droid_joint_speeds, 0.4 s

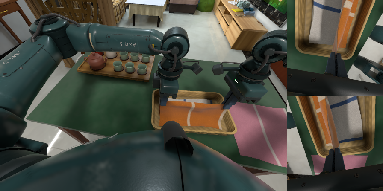R joints 102 54 -104 114 -80 87 -39, 392 -226 104, -11 -2 -99, 98 14 -11, 3. L joints 89 17 -89 105 -84 91 7, 359 -3 104, -11 -1 -99, -98 -15 11, 3. Torso joints 284. Base. Head 12 52. Camera 103 16 455, 60 13 -79, 21 -98 0

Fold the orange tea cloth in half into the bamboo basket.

[-0.13, -0.20, -0.03, -0.34, 0.05, 0.02, -0.14, 0.95, -0.11, 0.00, -0.02, -0.27, 0.04, -0.02, -0.27, 0.96, 0.000, 0.000, 0.000, 0.000, 0.00, 0.00]
